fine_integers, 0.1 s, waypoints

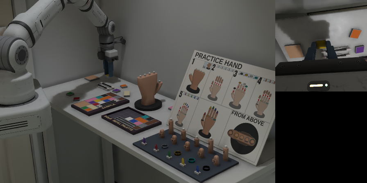R 541 475 47, 0 0 -100, 28 -96 0, 27. Base. Camera -34 -1532 737, 31 88 -35, 94 -35 -4
54055,47496,4704,-31057,-4454,46,2703,0,0,0

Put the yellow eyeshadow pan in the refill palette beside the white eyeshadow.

53246,44381,5446,-31072,-4451,80,2502,-19,1,0
